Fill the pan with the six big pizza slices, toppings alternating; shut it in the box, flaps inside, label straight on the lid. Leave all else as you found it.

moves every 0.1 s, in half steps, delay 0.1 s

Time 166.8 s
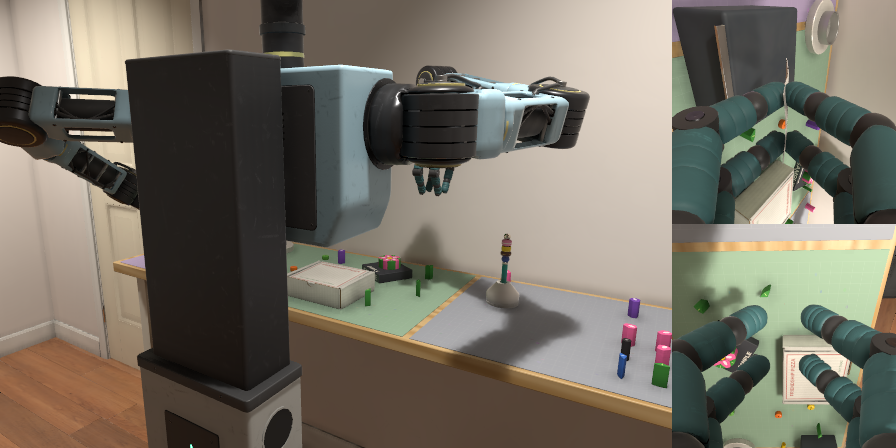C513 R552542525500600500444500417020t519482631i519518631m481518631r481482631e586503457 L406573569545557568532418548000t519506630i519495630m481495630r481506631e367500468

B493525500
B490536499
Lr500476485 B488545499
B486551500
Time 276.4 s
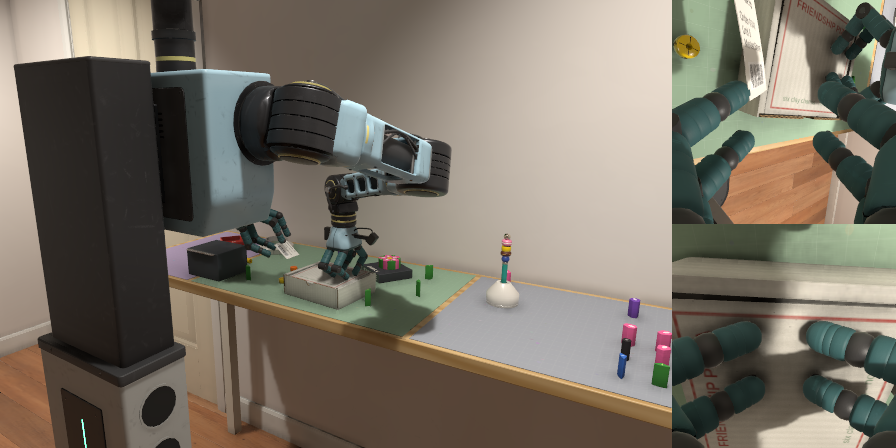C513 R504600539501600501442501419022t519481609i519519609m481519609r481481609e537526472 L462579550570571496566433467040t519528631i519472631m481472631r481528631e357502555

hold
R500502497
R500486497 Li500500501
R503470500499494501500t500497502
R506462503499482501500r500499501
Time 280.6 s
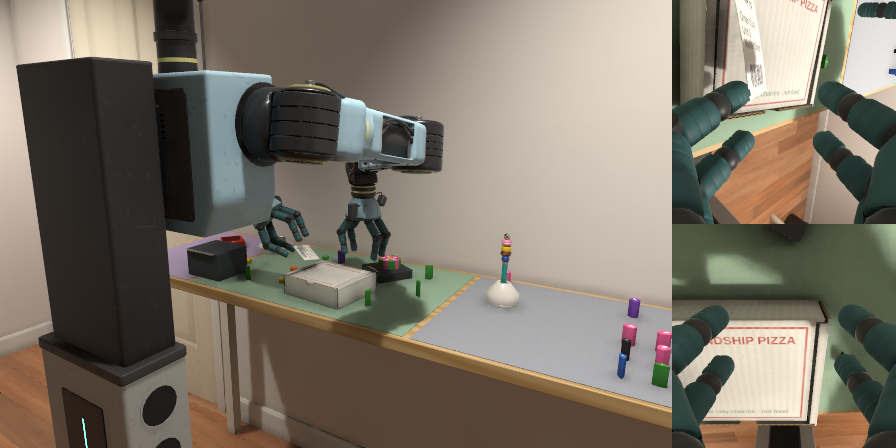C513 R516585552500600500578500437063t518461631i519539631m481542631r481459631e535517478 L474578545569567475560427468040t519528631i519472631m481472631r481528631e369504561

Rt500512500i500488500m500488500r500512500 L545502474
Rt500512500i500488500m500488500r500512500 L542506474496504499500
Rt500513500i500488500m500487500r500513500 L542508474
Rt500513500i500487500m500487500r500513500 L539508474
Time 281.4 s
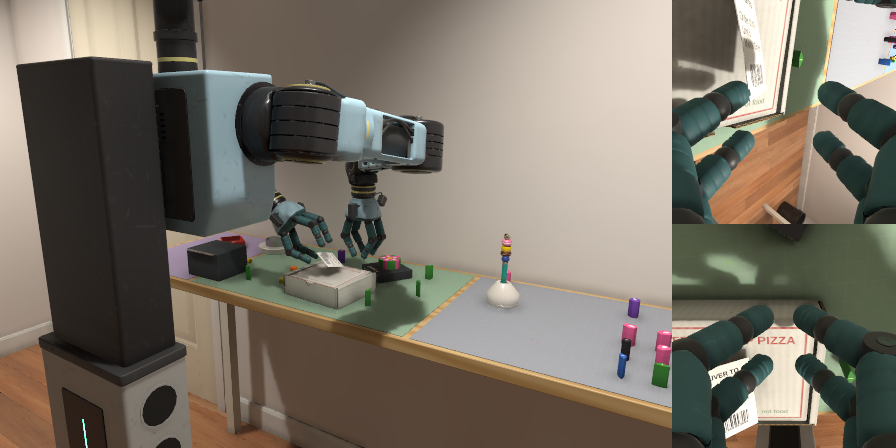C513 R516585551500600500578500437010t518487632i519513631m481515632r481485632e535517478 L488580538569565469557424469040t519528631i519472631m481472631r481528631e384505564

Rt500501500i500499500m500497500r500503500
Rm500499500r500501500
Rt500499500 Li500500501
L500502497
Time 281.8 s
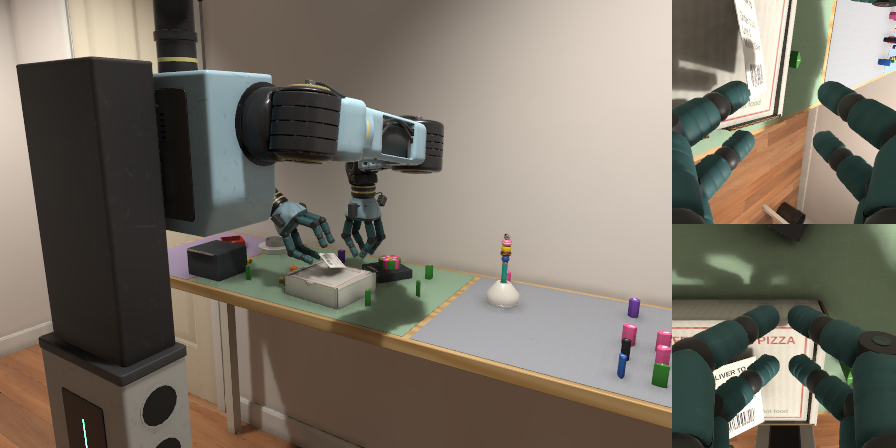C513 R516585551500600500578500437005t518489631i519511631m481511631r481489631e535517478 L489580537569565469557424469040t519528631i519472631m481472631r481528631e385505564

L500510497
L499516496
L496520496
L493520496i500500499
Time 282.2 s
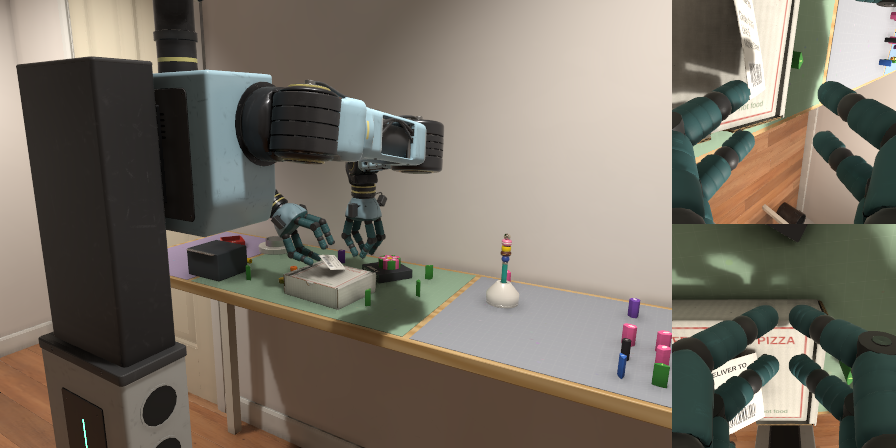C513 R516585551500600500578500437006t518489631i519511631m481511631r481489631e535517478 L489581537569565469557424469040t519528631i519472632m481472631r481528631e386506564

L493520496
L493520496
L493520496
L494518497
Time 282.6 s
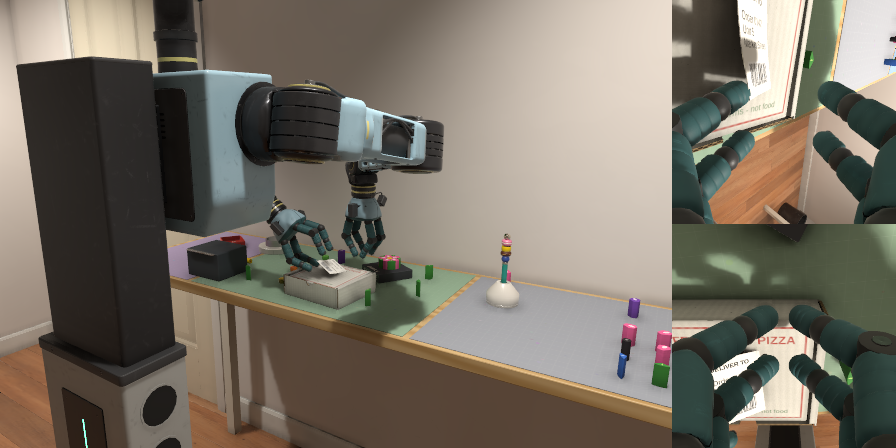C513 R516585551500600500578500437006t518489631i519511631m481511631r481489631e535517478 L488585537569565469557424469040t519528631i519472631m481472631r481528631e386508564

L496516496
L497514497
L497512497
hold
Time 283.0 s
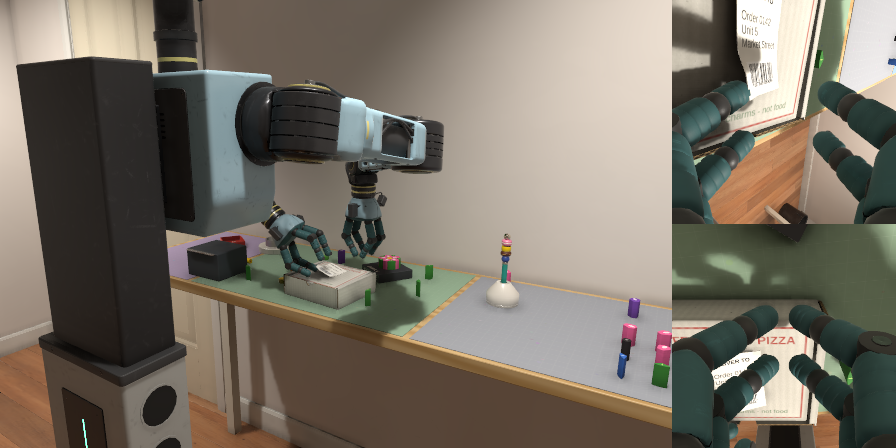C513 R516585551500600500578500437006t518489631i519511631m481511631r481489631e535517478 L487588537569565469557424469040t519528631i519472631m481472631r481528631e385510564

L499504496
hold
hold
hold
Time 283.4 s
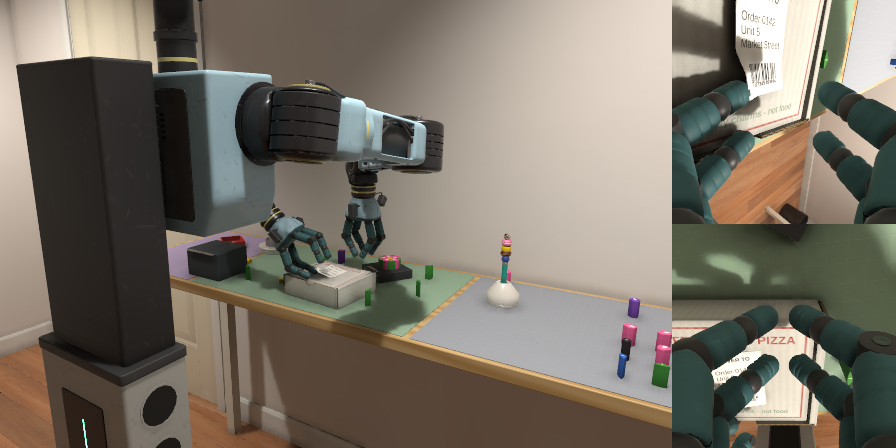C513 R516585551500600500578500437006t518489631i519511631m481511631r481489631e535517478 L487589537569565469557424469040t519528631i519472631m481472631r481528631e385511564

hold
R480504500501500499500 Li500500501
R460510500503500497500
R445514502506500497500 L499500499
R442516502506500497500 L499500499500502500500
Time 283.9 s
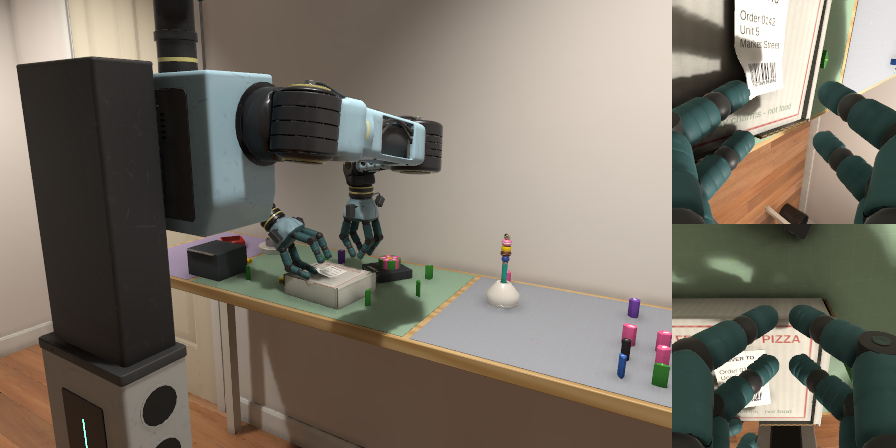C513 R512586552501600501578500437006t518489631i519511631m481511631r481489631e534517479 L487589537569565469557424469040t519528631i519472632m481472631r481528631e386511564

R445518502506500497500
R451520502
R463522500503500497500 L500498497500502500500i500501499
R475524500
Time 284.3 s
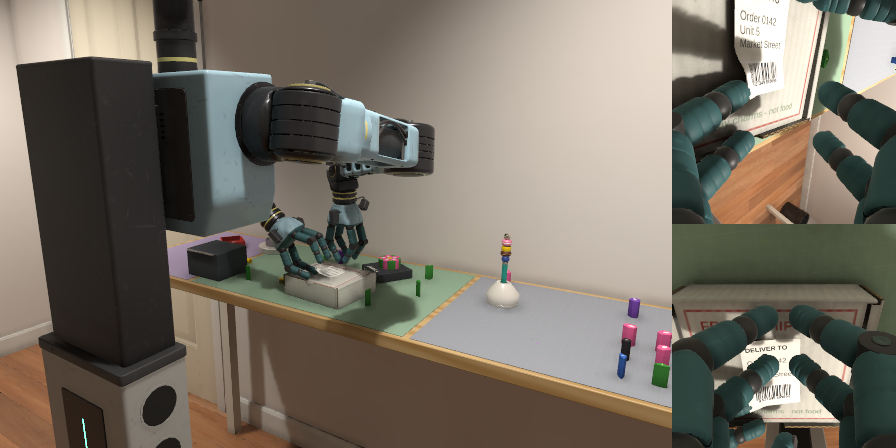C513 R504589553503600503578500437006t518489631i519511631m481511631r481489631e531519481 L487589537569565468557424468040t519528631i519472632m481472631r481528631e385512564

R487522499
R496516499
R499512499 L500500497
R500510497 Li500499500
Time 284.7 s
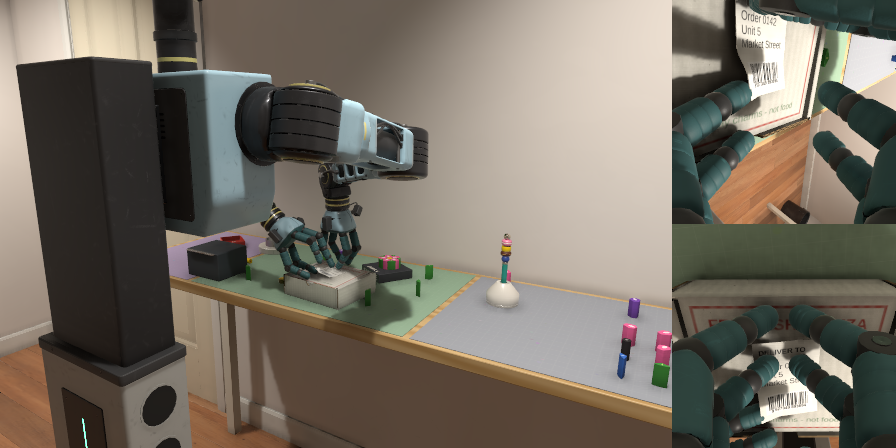C513 R501593553504600504578500437006t518489631i519511631m481511631r481489631e529520482 L487589537569565468557424468039t519528631i519473631m481472631r481528631e385512564

R500510497
R500508497
R500508497
Li500499500
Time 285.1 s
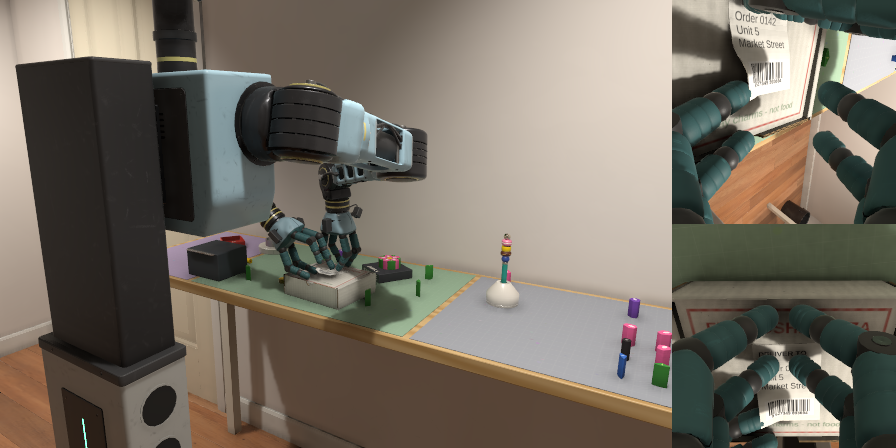C513 R501594553503600504578500437006t518489631i519511631m481511631r481489631e529521482 L487589537569565468557424468040t519528631i519472631m481472631r481528631e385513564

hold
hold
hold
R500500497 L499498499500502500500
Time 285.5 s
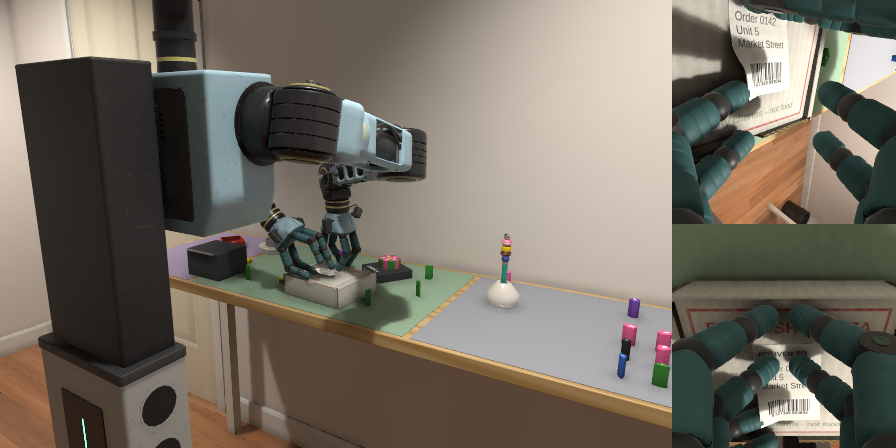C513 R501594553503600504578500437006t518489631i519511631m481511631r481489631e529521482 L487589537569565468557424468040t519528631i519472631m481472631r481528631e385513564

R500494497
R499488496 L497498500500504500500
R496482493 Li500500501
R493482487 L499498499503504500500
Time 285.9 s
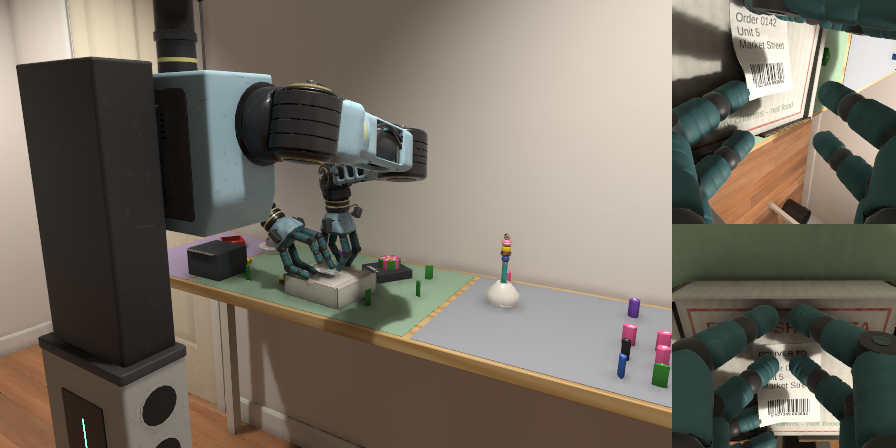C513 R501593553503600504578500437006t518489631i519511631m481511631r481489631e529521482 L486589537568565467556424467040t519528631i519472631m481472631r481528631e384514563

R490486482503500500500 L499498499
R489494480 L499500499500502500500
R489502483501500499500
R491508489501500499500 L500500500
